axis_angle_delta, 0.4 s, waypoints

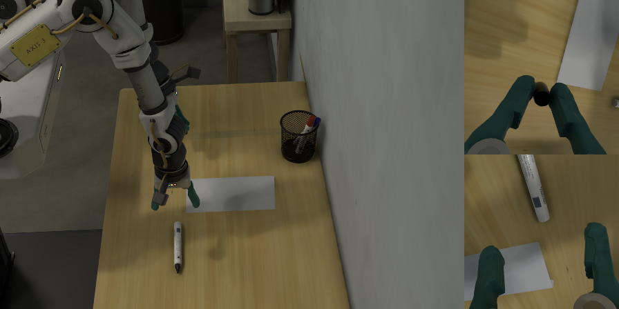R 401 -133 84, 1 0 -100, -100 -2 -1, 72. L 417 92 113, 42 -23 -88, 0 -97 26, 13. Camera 501 -1191 1175, 2 74 -67, 100 -4 -2

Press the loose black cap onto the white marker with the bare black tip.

right position: 0.0 -2.7 -1.2; rotation: 0.54 0.06 0.84 0.1; gripper: 5.9
left position: 0.0 0.0 0.0; gripper: 0.0
